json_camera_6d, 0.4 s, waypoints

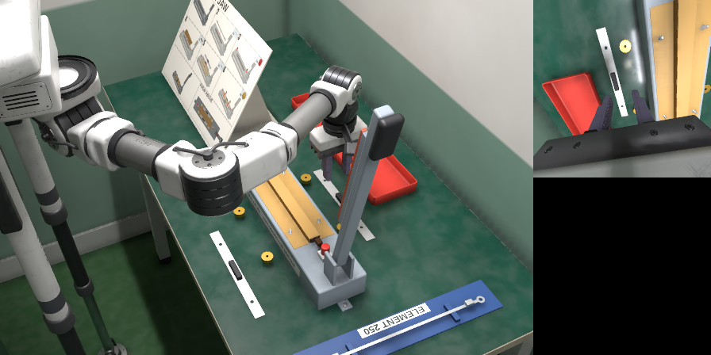R 150 -14 1388, 4 72 69, -91 31 -28, 34. Base. Camera 1055, -3 -73 -69
{"arm": {"position": [0.150, -0.014, 1.388], "rotation": [0.422, 0.613, -0.668, -0.906, 0.314, -0.283], "gripper": 0.034}, "base": [0.000, 0.000, 0.000]}

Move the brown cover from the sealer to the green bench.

{"arm": {"position": [0.041, 0.007, 1.350], "rotation": [0.421, 0.615, -0.667, -0.907, 0.311, -0.285], "gripper": 0.035}, "base": [0.000, 0.000, 0.000]}
